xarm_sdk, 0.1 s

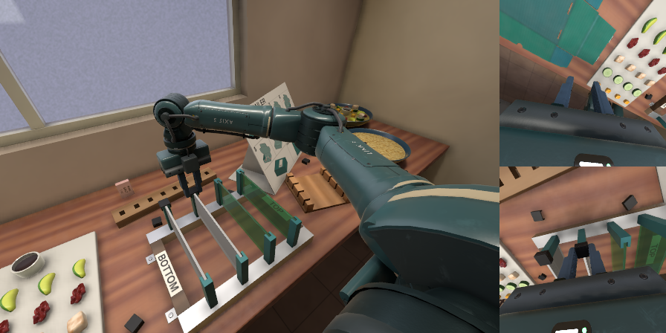R 510 -173 125, -9 0 -100, -2 -100 0, 23. L 342 417 217, 0 0 -100, 30 -95 0, 35. Base. Camera 100 -52 494, 65 -48 -59, -60 -80 0
right.set_servo_cartesian([510.4, -172.9, 124.7, -179.9, 5.0, -0.9])
right.set_gripper_position(175)
left.set_servo_cartesian([342.3, 417.1, 217.4, -179.8, 0.0, 17.4])
left.set_gripper_position(267)
base.move(0.0, 0.0, 0.0)

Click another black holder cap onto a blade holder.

right.set_servo_cartesian([510.4, -172.8, 126.7, -179.8, 4.9, -0.8])
right.set_gripper_position(3)
left.set_servo_cartesian([341.9, 417.1, 217.1, -179.8, 0.0, 17.4])
base.move(0.1, 0.2, 0.0)
